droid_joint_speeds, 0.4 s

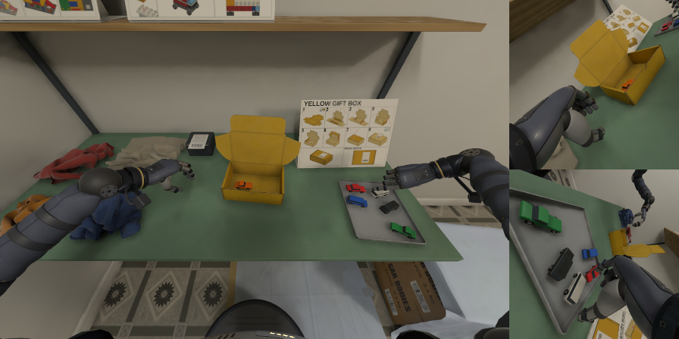R joints 49 62 -41 49 115 -90 -138, 541 -507 65, 48 15 -87, -29 96 0, 61, tips 15 -5 124, 15 98 125, 6 44 74, -10 41 66, -21 39 60. L joints 13 63 -16 124 64 -47 4, 499 237 132, 27 -19 -94, -77 54 -34, 36, tips 15 -21 124, 21 -73 126, 4 -72 125, -12 -73 121, -28 -75 110. Torso joints 661. Base. Head 0 46. Camera 130 1 575, 70 0 -72, 0 -100 0

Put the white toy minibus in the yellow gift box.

[-0.10, -0.11, 0.01, -0.17, -0.03, 0.06, -0.18, 0.37, 0.000, 0.000, 0.000, 0.000, 0.000, 0.000, 0.000, 0.000, 0.000, 0.000, 0.000, 0.000, 0.000, 0.000, 0.000, -0.01, 0.01, 0.01, 0.00, 0.00, 0.01, 0.00, 0.62, 0.000, 0.000, 0.000, 0.000, 0.000, 0.000, 0.000, 0.000, 0.000, 0.000, 0.000, 0.000, 0.000, 0.000, 0.000, 0.000, 0.000, 0.000, 0.000, 0.00, 0.00]
